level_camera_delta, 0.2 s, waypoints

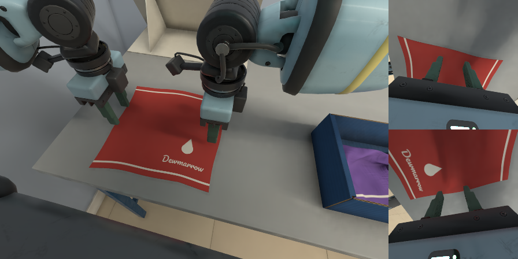R 44 319 228, 0 100 0, 22 0 98, 46. L -177 318 277, 1 100 0, 21 0 98, 46. Base. Head 14 55. Camera 362, 0 82 57, 100 0 0

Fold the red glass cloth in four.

R500515499 L499514499 B500500500
